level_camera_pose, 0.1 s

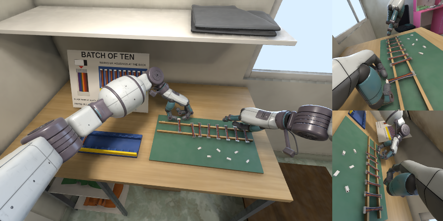R 335 543 437, 10 91 41, -80 -17 57, 0, tips 44 96 117, 40 136 149, 7 50 81. L 68 616 537, 7 95 -30, -100 5 -6, 9, tips 24 -37 133, 26 -79 135, 9 -54 93. Base. Head 0 46. Camera 631, 0 72 70, 100 0 0
R584636359510591541420483557000t500500500i500500500m500500500 L517654384507595470400505494009t500500500i500500500m500500500 B500500500 E500500

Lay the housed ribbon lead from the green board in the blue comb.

L517654384507595470400505494007t500497500i500502500m500500499
